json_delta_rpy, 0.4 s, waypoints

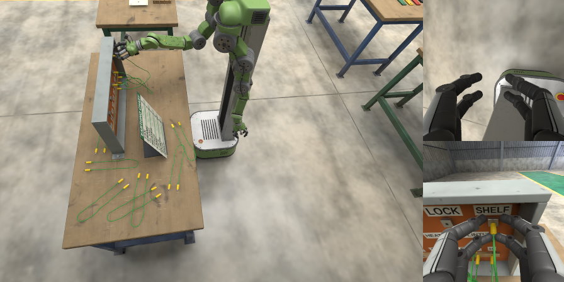R 686 -66 1114, 95 1 -31, 1 -100 -1, 22, tips 18 -19 146, 18 19 147, -18 9 143, -18 -9 142. L -149 275 570, -27 11 -96, 96 1 -27, 40, tips 18 28 147, 18 -28 147, -18 -28 147, -18 28 147. Base. Camera 344 1157 2112, -14 -48 -87, -99 14 8

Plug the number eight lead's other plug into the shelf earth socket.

{"right": {"position": {"x": 12.1, "y": -1.2, "z": 1.5}, "rotation": {"roll": -0.1, "pitch": -0.2, "yaw": -0.1}, "grip": 0.18, "thumb": {"thumb_x": 0.0, "thumb_y": -0.1, "thumb_z": 0.0}, "index": {"index_x": 0.0, "index_y": 0.4, "index_z": -0.1}, "middle": {"middle_x": 0.0, "middle_y": -15.8, "middle_z": -7.8}, "ring": {"ring_x": 0.0, "ring_y": 15.6, "ring_z": -7.5}}, "left": {"position": {"x": 1.6, "y": 0.5, "z": 0.9}, "rotation": {"roll": 0.0, "pitch": -0.1, "yaw": 0.2}, "thumb": {"thumb_x": 0.0, "thumb_y": 0.2, "thumb_z": 0.0}, "index": {"index_x": 0.0, "index_y": -0.4, "index_z": -0.4}, "middle": {"middle_x": 0.0, "middle_y": -0.4, "middle_z": -0.4}, "ring": {"ring_x": 0.0, "ring_y": 0.5, "ring_z": -0.4}}, "base": {"forward": 0.5, "left": 0.0, "turn_left": 0.0}}
